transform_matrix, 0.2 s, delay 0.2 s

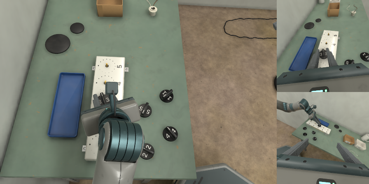R 459 -302 321, 51 54 -67, 79 -60 13, 128. L 684 39 70, 59 -40 -70, -57 -82 0, 30. Camera 470 217 647, 22 -40 -89, -81 -59 6
right matrix: 0.329 0.792 0.514 0.459 0.595 -0.597 0.538 -0.302 0.733 0.129 -0.668 0.321; gripper: 0.128
left matrix: 0.578 -0.567 0.587 0.684 -0.400 -0.824 -0.402 0.039 0.711 -0.003 -0.703 0.070; gripper: 0.030

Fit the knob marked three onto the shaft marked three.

right matrix: 0.328 0.792 0.515 0.458 0.596 -0.597 0.538 -0.302 0.733 0.130 -0.668 0.321
left matrix: 0.579 -0.567 0.586 0.641 -0.401 -0.824 -0.401 0.068 0.710 -0.003 -0.704 0.141; gripper: 0.066
